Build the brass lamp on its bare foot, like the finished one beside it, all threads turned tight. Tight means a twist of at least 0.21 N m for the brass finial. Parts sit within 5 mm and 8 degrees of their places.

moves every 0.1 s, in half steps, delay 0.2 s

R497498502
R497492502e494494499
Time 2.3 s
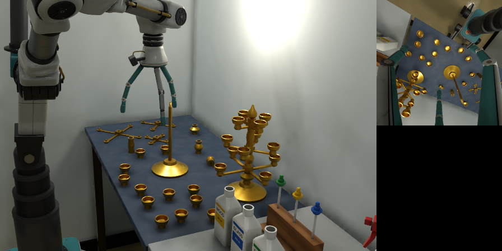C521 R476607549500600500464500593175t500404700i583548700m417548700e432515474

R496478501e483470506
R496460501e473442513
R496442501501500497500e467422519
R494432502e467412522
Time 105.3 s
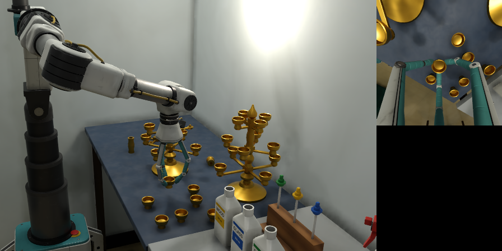C521 R488666551500600500552500415032t500477698i519511699m480511699e429559493

R553386559e541506523
R559380583e564508539
R559384602
R555398621
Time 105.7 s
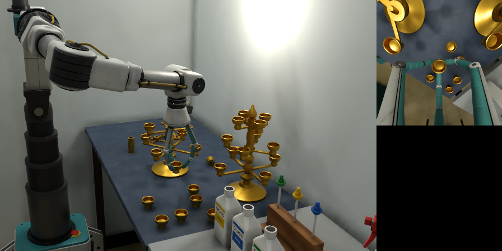C521 R495652557500600500552500415032t500477698i519511699m480511699e432560495

R548414636
R537430648
R526444657
R510460661
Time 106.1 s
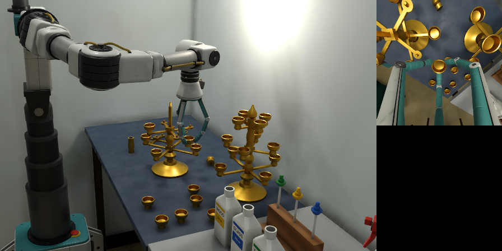C521 R504637575500600500552500415032t500477698i519511699m480511699e446562505

R498470659
R487482637
R480488609502500499500
R482494567
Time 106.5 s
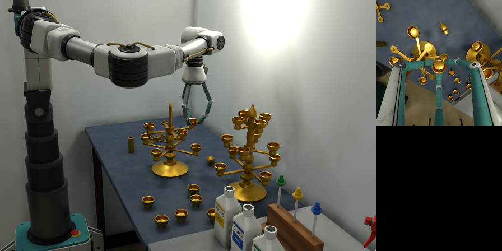C521 R507631600500600500552500415032t500477698i519511699m480511699e462565521

R487496535
hold
hold
hold
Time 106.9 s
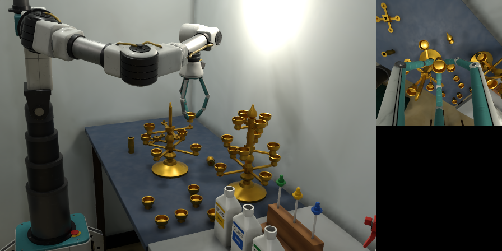C521 R505630611500600500552500415032t500477698i519511699m480511699e468566531

hold
hold
hold
R496498501
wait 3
R497510499
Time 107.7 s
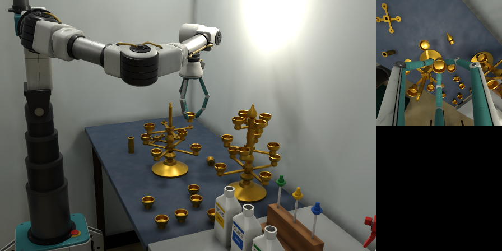C521 R505631611500600500552500415032t500477698i519511699m480511699e468566531

R498524501
R497532502e498504497
R498530504t500506498i492495497m509495497e498504497
R498520504t500502499i497498499m503498499e498502497
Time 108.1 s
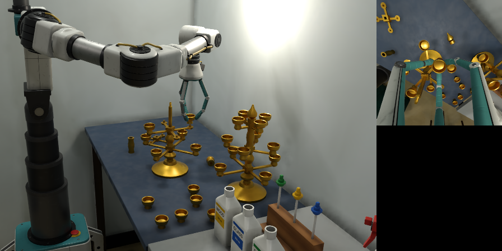C521 R505633611500600500552500415032t500477698i519511699m480511699e467567531

Rt500499500i501500500m499500500e498502497
Rt500499500i501501500m499501500
Rt500498500i501501500m499501500
Rt500498500i502501500m498501500
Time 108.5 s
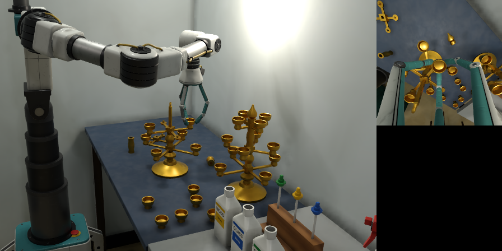C521 R505637611500600500552500415035t500476698i520511699m479512699e467567531

Rt500494500i506503500m495503500
Rt500494501i507504501m494503501
Rt500495501m495503501
Ri503502500
Rm499501500
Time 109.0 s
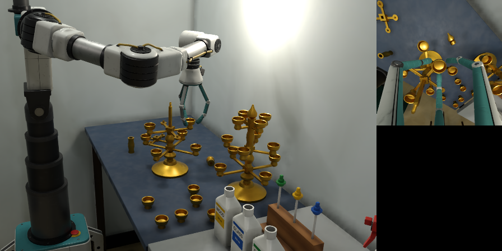C521 R505637611500600500552500415047t500469699i526515699m474515699e467567531

Rt500499500i501501500
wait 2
R497470499500498500500m499500500
R497442492500494500500
R500412467499478498500
